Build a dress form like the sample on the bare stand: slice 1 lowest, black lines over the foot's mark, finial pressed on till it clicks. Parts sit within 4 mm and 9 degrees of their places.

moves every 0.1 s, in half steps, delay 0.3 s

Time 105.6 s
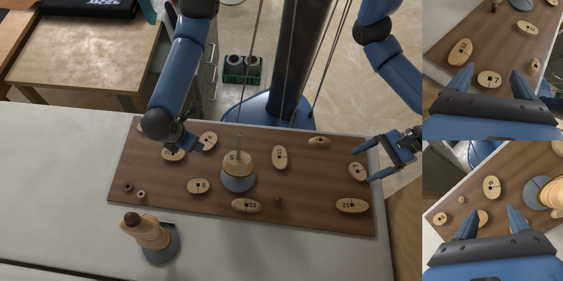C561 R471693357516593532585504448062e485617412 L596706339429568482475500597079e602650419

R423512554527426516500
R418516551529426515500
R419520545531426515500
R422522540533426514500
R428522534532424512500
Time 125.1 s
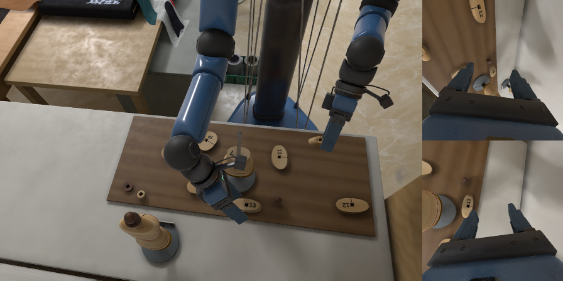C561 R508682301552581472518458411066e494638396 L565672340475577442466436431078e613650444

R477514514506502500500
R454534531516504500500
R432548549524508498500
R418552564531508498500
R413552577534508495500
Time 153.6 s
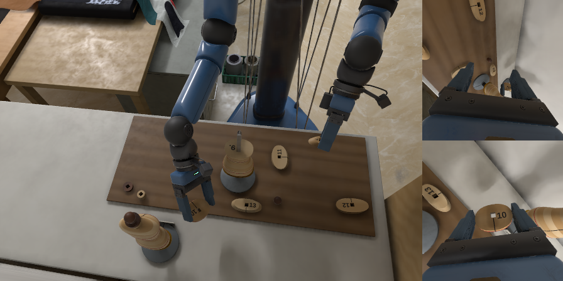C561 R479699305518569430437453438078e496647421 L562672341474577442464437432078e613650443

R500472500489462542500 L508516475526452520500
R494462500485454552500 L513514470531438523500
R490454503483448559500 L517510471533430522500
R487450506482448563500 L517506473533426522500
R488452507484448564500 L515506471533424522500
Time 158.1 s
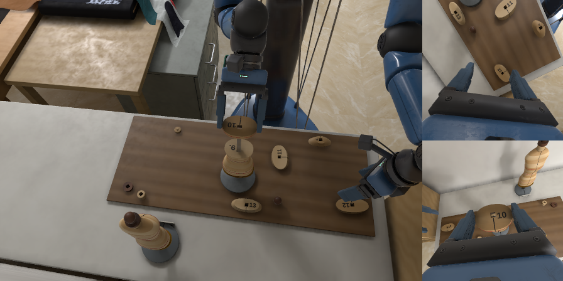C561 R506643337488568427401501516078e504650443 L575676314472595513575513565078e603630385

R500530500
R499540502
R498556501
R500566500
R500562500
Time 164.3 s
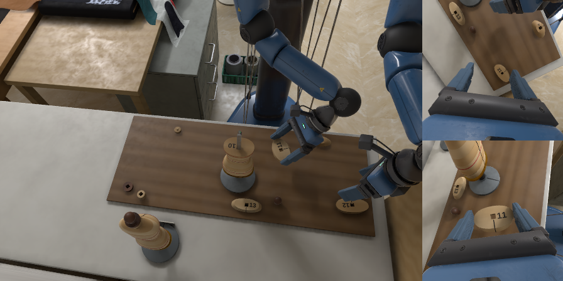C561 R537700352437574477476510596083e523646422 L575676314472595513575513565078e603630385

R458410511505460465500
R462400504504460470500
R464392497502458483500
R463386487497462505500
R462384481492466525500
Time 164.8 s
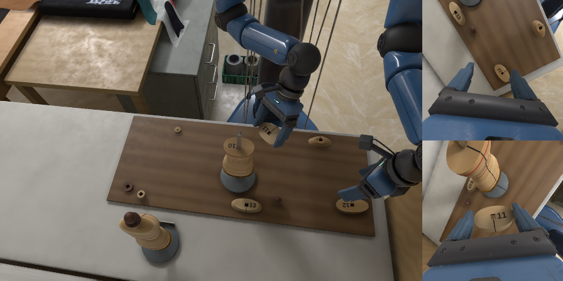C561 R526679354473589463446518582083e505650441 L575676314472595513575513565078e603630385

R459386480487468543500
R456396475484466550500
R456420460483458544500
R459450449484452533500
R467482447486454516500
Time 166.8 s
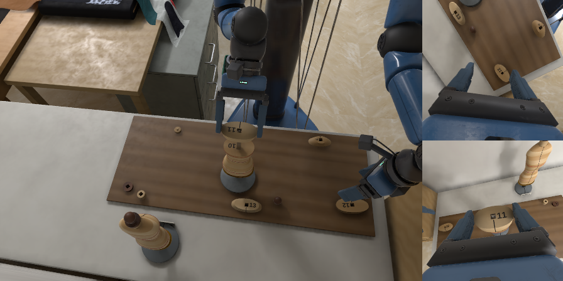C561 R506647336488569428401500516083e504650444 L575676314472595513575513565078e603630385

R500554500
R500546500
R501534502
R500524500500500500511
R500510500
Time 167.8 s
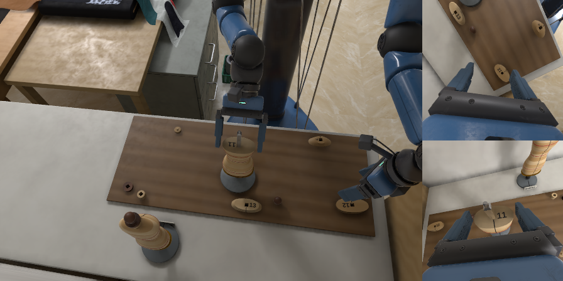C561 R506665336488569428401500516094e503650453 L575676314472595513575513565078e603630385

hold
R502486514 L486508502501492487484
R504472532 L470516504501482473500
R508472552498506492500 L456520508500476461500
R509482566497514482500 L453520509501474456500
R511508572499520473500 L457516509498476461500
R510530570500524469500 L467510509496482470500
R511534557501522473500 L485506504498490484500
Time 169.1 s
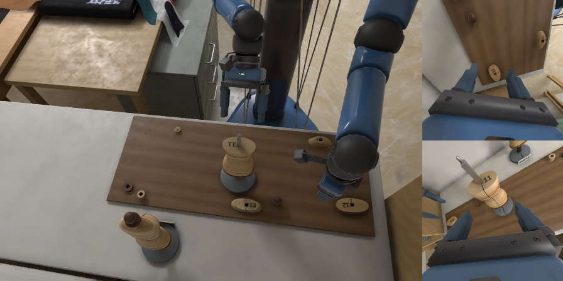C561 R510666359492571430410526536094e496644475 L563682316509599510555486582062e588626384

L498498501 B500501501
B502509505
B506524513
B509537521
B509541524
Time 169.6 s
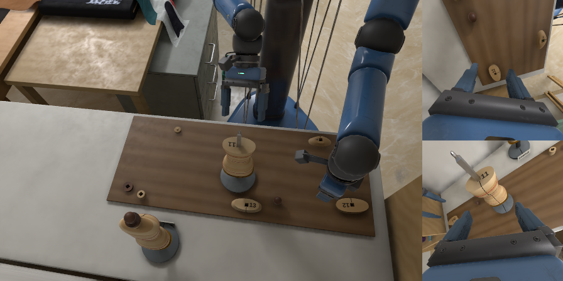C561 R510667360493571430411527537094e496643476 L563682316509599510555486582062e588626384

B508537521
B506524513
hold
hold
hold
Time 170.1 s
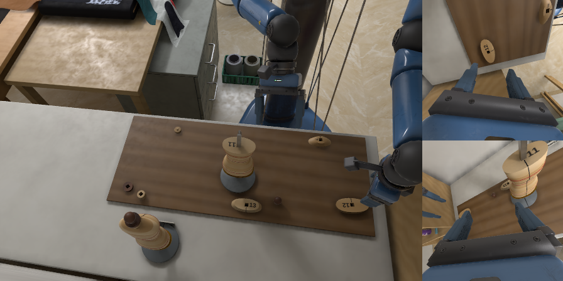C561 R537667352497571430409527531094e512643468 L592683312508599511550486586062e611626382

hold
hold
hold
hold
hold
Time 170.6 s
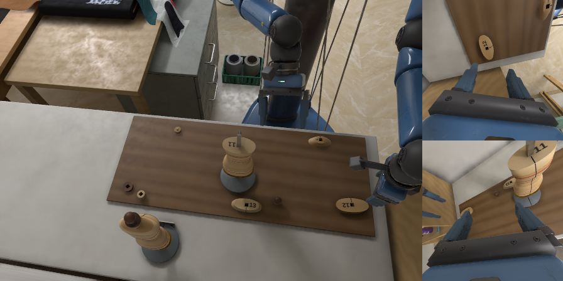C561 R535667352499571430409528530094e514643467 L591682313509599511549486586062e613626382

hold
hold
R498502501 L498502501 B500500500
R504512499e500514500 L506514498e500514500
R508530498e500532500 L508532498e500532500
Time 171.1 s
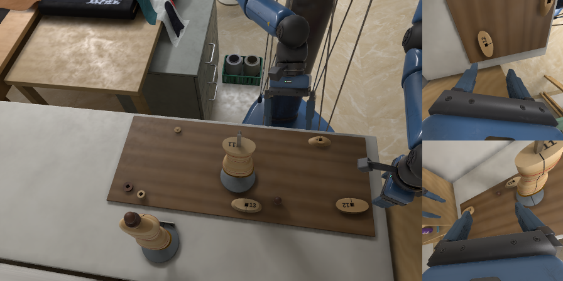C561 R539667352498571430409527530094e515643467 L595682312508599511549486586062e614626382

R504544499e500542500 L504544501e500542500
R498550501e499540502 L498550501e500542500
R496548501e499540502 L496546501e500540500
R496540501e500540500 L496540501e500540500
R501534502e500540500 L500534500e500540500
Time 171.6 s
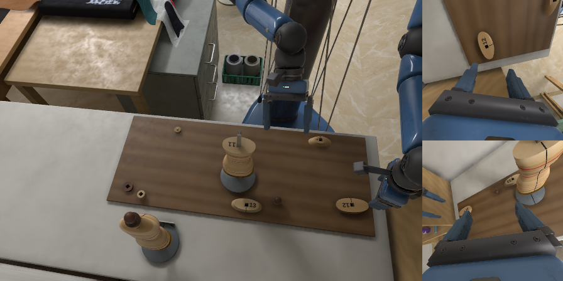C561 R539673352498571430409527530094e515649467 L595689312508599511549486586062e614632382

R502524501e501540498 L502524499e500538500
R502508499
hold
hold
hold
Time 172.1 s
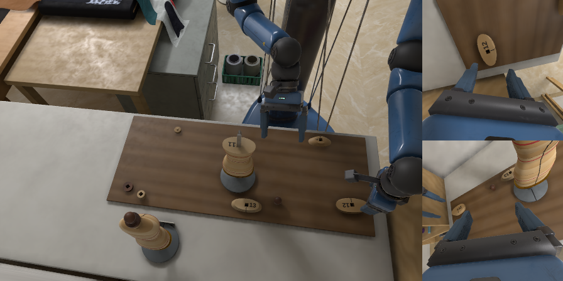C561 R538684352498571430409527530094e514660467 L594699312508599511549486586062e614643382

hold
L492506502501488504500
L484514502500472508500
L476518502501462512500
L469520502502456514500
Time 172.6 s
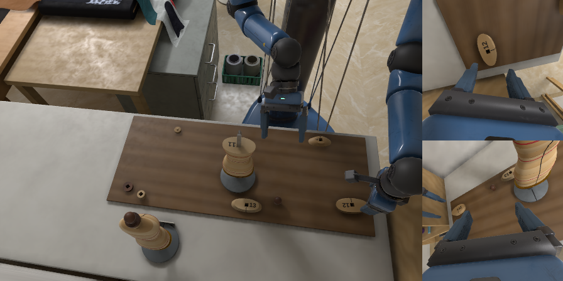C561 R538684352498571430409527530094e515661467 L594699312508599511549486586062e614643382

L471516501499456513500
L476516502501462512500
L482518501501470510500
L490518501500480506500
L496512501501490504500
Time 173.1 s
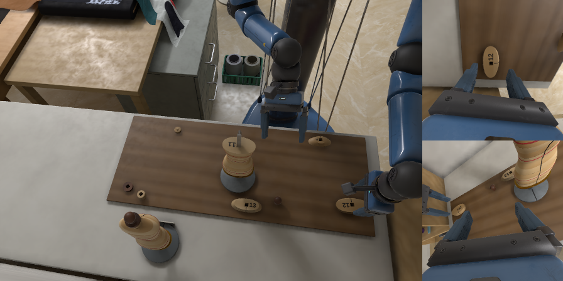C561 R538684352498571430409527530094e515661467 L588704313494599512517489598062e615644382

hold
hold
hold
hold
hold
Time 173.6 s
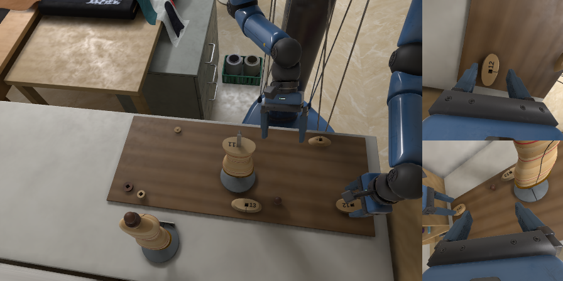C561 R538684352498571430409527530094e515661467 L585707313486598511502489599062e616644383

L502500499
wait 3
L501514502
L501530502498502501500
L501538502
L501538502
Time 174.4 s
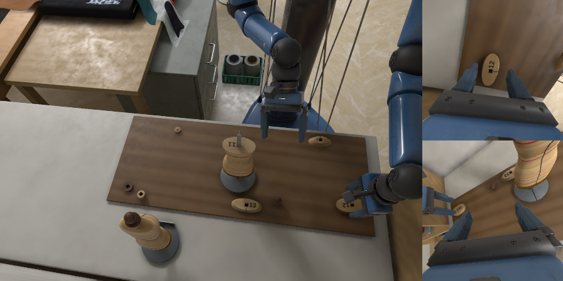C561 R538684352498571430409527530094e515661467 L585707313486598511502489599062e616644382

L500528500
L500516500500500500477
L500506500
L500502500
hold
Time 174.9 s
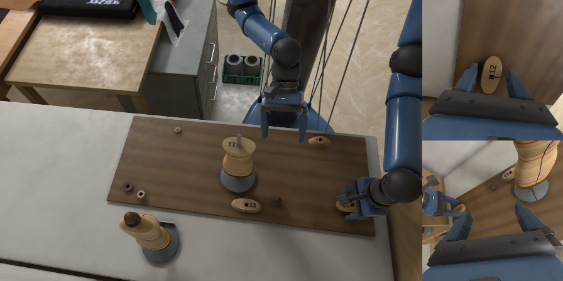C561 R538684352498571430409527530094e515661467 L585716313486598511503489599062e616644382

hold
hold
hold
hold
L501500502500500500494
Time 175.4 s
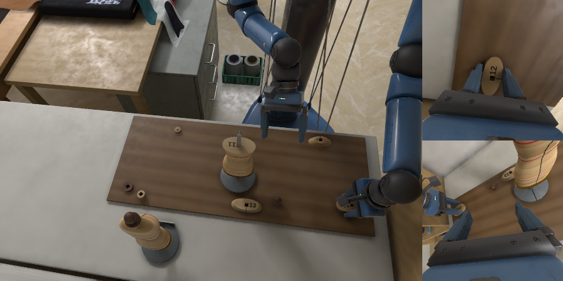C561 R538684352498571430409527530094e515661467 L585717313486598511503489599043e616644382

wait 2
L500500500
L500490500
L500470500
L485448498499496502500
L459432494496490507500
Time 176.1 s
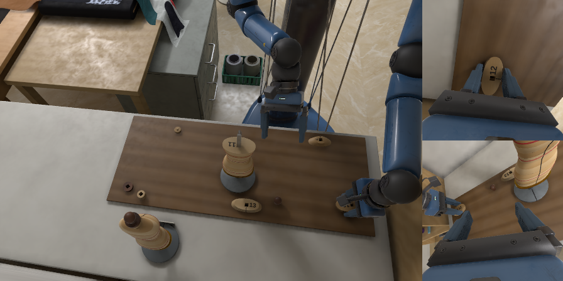C561 R538684352498571430409527530094e515661467 L585717313486598511503489599043e616644382

L433422497494490510500
L412418505496492509500
L405416515501494504500
L406418521503500497500
L409418524504504493500
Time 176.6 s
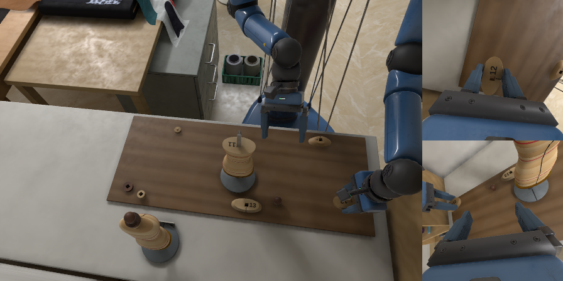C561 R538684352498571430409527530094e515661467 L577703312481598507498493600043e614645384

L413414523504506491500
L416410520500506492500
L418408518496504493500
L419406515493500498500
L416404512491498505500
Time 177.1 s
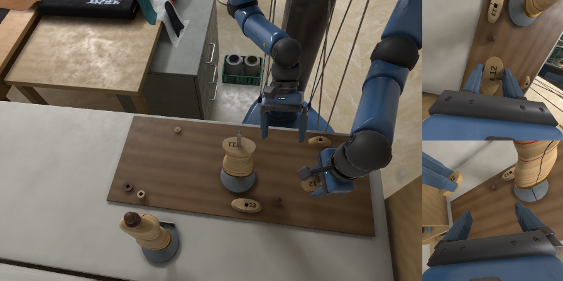C561 R538684352498571430409527530094e515661467 L552679317484598509498491600043e600636381

L414406513490500509500
L409410516491500513500
L408422527495504514500
L406440542503510510500
L418466551506514500500
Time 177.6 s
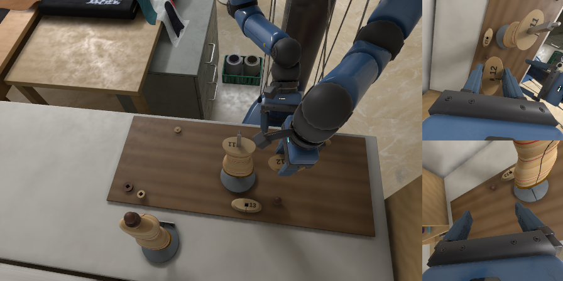C561 R538684352498571430409527530094e515661467 L528654322484599502499498600043e584623379

L440492555510518491500
L464512551511518489500
L483520536508514490500
L495516520504508493500
L500506508
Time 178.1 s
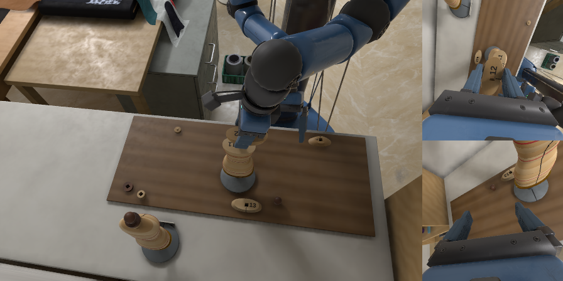C561 R538684352498571430409527530094e515661467 L506641333482598507509495599043e571608382

hold
hold
hold
R497520482507506504463 L500508500502500499500
R494538462520516511500 L500516500
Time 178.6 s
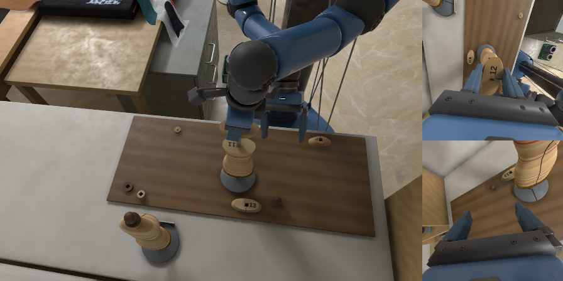C561 R538684352498571430409527530094e515661467 L503644338488599512515490598043e569605383

R493538444529528517500 L501520498
R494530433533540522500 L501520498
R492524430521556515500 L501522498
R490524430505570505500 L502528499
R485538427498570501500 L501538502
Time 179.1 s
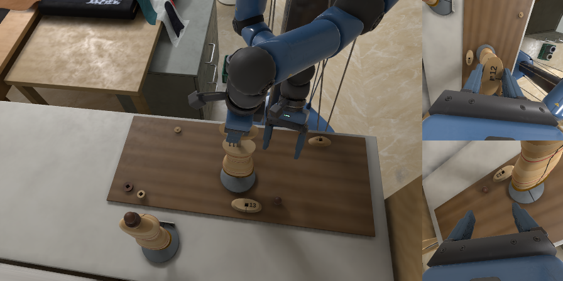C561 R537691342481580443413512548074e519666451 L503647339488599512515489598043e569605383

R481546420499562502500 L499546502
R479532421511550510500 L498544501
R476510426520540513500 L498538501
R460506444512538515500 L500530500501500502500
R437516467496538516500 L500522500501500502519
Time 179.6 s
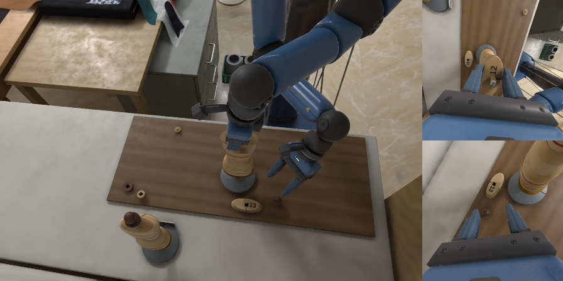C561 R533701322449581471455504589057e533665416 L504657338488599512515490598043e570608384

R438520486485532514500 L499510502
R451518495480524511500
R471512500486514508500
R492506500493506504500
L502500499
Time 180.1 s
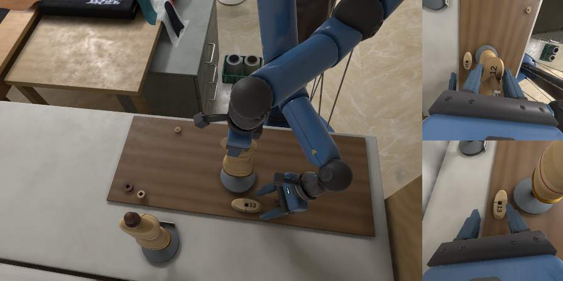C561 R520705310433573493488499599057e538656391 L503664338488598513515489598053e570610384

hold
hold
R499500502
hold
hold
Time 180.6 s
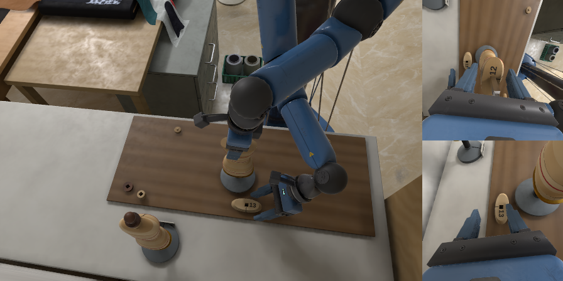C561 R518706310430571492493504600057e537656391 L503664338488598513515489598062e570610384

hold
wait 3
R502498501
hold
hold
R500500500 L503478497
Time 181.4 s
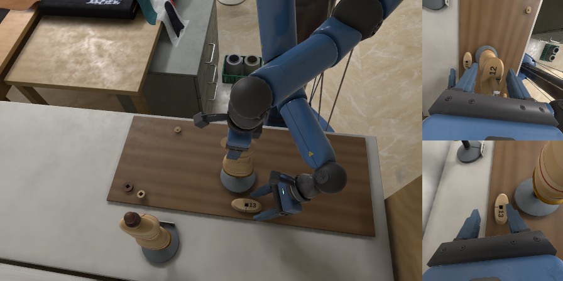C561 R517706310430571492493504600057e537656391 L503664338488598513515489598062e570610384

L509458494501500502500
L519452493503500510500
L532456496505500519500
L543464499503498526500
L551472505500498529500
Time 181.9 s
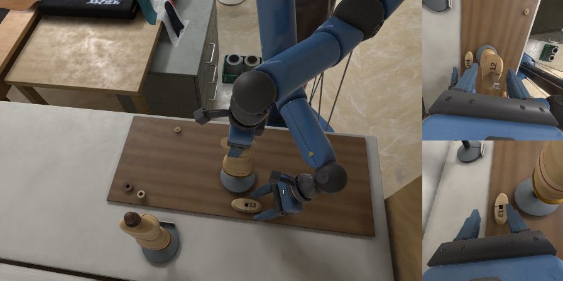C561 R518706310430571492493504600057e537656391 L504658337486598513515489598062e571610384

L558472509496496530500
L568462507487490528500
R495500503502504499500 L576452498480482526500
R481500513503516503500 L584444480475470523500
R471500522505528505500 L591444459477462521500
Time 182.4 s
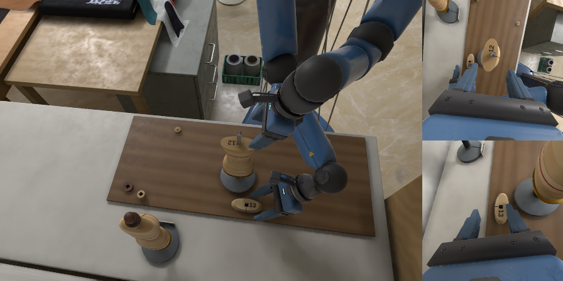C561 R518706310430571492493504600057e537656391 L518648338461592510514495599062e585630385

R469500523505528505500 L601458444484460517500
R476498517503522505500 L611480441491462513500
R486498508503512503500 L614506455501470510500
L616530477509482510500
L611548503516496512500
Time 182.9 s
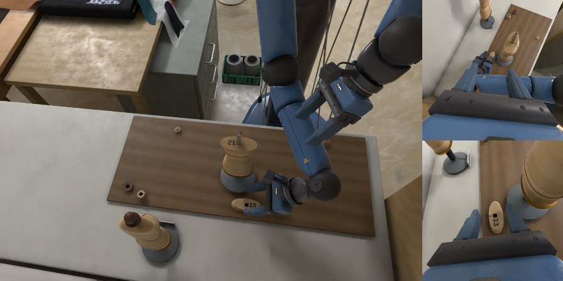C561 R512706315428569508511501599057e537654387 L543635329446581478482515597062e601644389

L599560529518506514500
L581570555519516518500
L561576573520526521500
L537578583518532528500
L513582586515536531500
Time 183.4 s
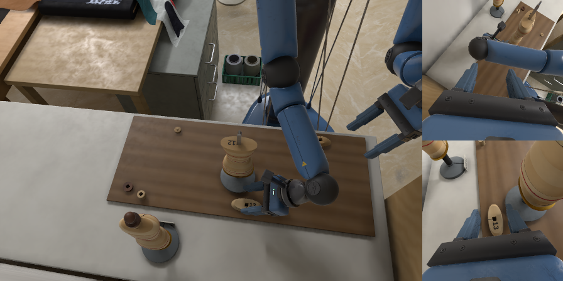C561 R511706315428568511515500599057e536653386 L573646328438577483474501597062e621654394

L485590574512534530500
L464594557509528525500
L457590539502520516500
L459582525498514509500
L473564522497508505500
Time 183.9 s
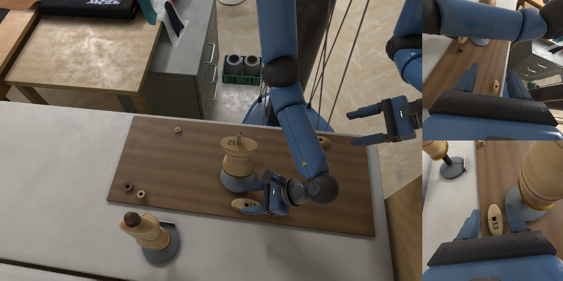C561 R511706315428568511515500599057e536653386 L577670350419558514506484599062e631664414

L487542520497504505500
L495520514
hold
hold
hold
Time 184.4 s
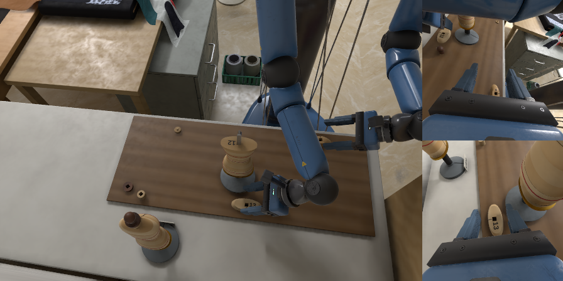C561 R510706315428568511515500599057e536653386 L569687356417551522518487598062e630665422

hold
R500516500
R498530501
R498536501
R500536500 L500500500
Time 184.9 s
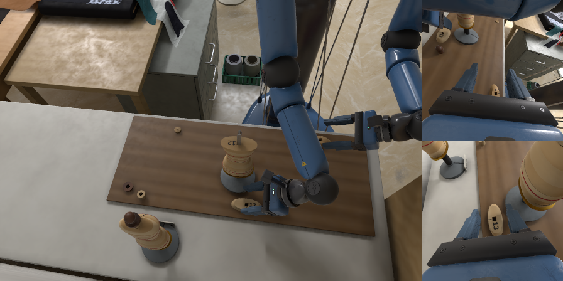C561 R510707315428568511515500599057e536653386 L569687357417551522517487598062e630666422

R500528500
R500516500498500499477
R500508500
R501504502500500500500
hold
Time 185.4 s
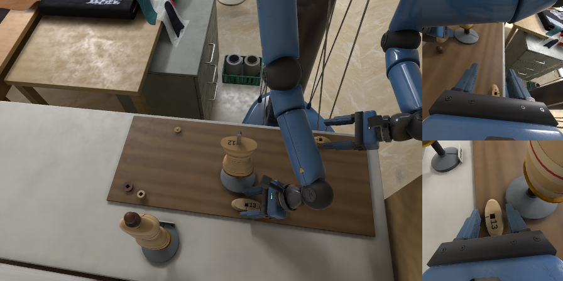C561 R510716315428568511515500599057e537651383 L569688357417551522517487598062e630666422

hold
hold
hold
hold
R500500500500500500492
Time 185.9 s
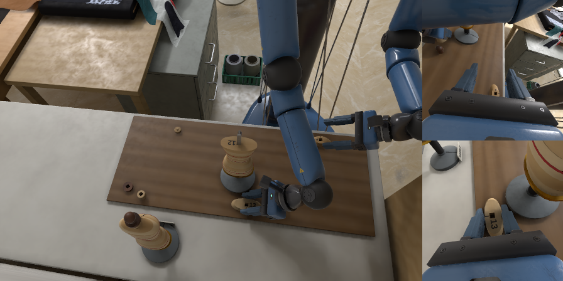C561 R510716315428568511515500599039e537651383 L569687357417551522517487598062e630666422

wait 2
R500482500
R499464498498504499500
R502452491490522492500
R505448480482542486500
R508448467476558480500
R510450460473568476500
R510448454470572475500
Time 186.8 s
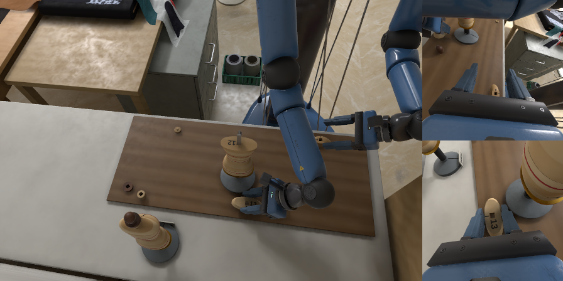C561 R511710314430571513522503598039e536651383 L569687357417551522517487598062e630666422

R510446452470572475500
R512446451470572475500
R512446453473570476500
R511452456475564478500
R509456458480556480500
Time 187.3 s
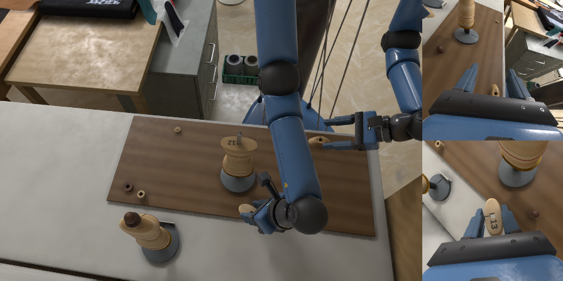C561 R513696303461588527576514563039e530637367 L569688356417551522517487598062e630666422

R505460465485544483500
R503466474489532489500
R501480487494518493500
hold
R500500500
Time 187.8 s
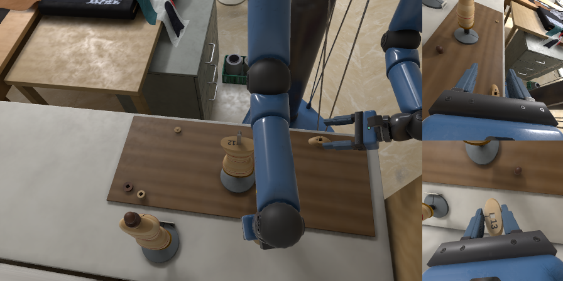C561 R516683291494598520599504509039e523628359 L569687357417551522517487598062e630666422

hold
hold
B499500499
B494499492
B485497477
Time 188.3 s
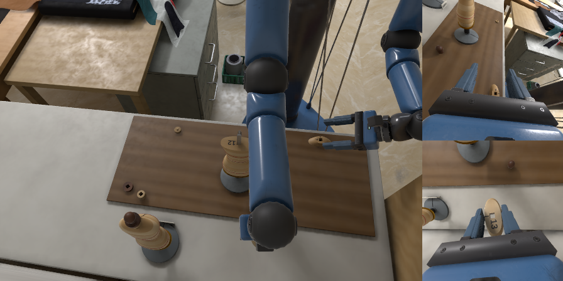C561 R516680289498598518600501501039e521627358 L569687357417551522517487598062e630666422

B474495461
R494494510 B465494449
B458493440
B455492434
B454493433
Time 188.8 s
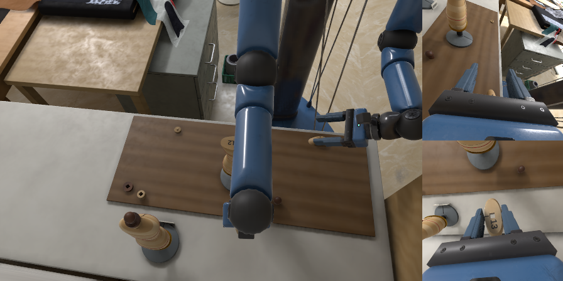C561 R504681299499598519600502495039e514627368 L561688362418551528524486596062e626666425

B457494436
B463494444
B471495456
B480496469
B491498485
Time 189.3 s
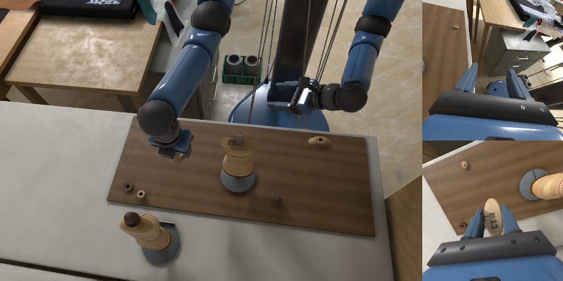C561 R463680348504598518596501470039e490627411 L534687395428551546547487588062e613666439

hold
hold
hold
hold
hold
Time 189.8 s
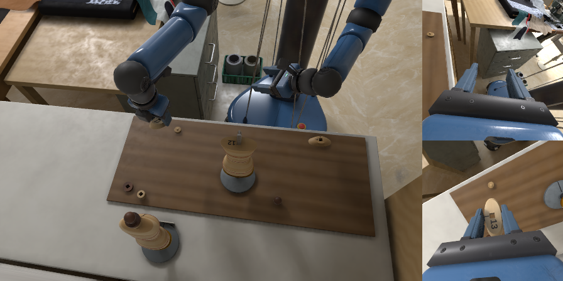C561 R451680369506598517592501461039e484627429 L527687409433551553555487583062e609666444

hold
hold
hold
hold
R519490487497514495500
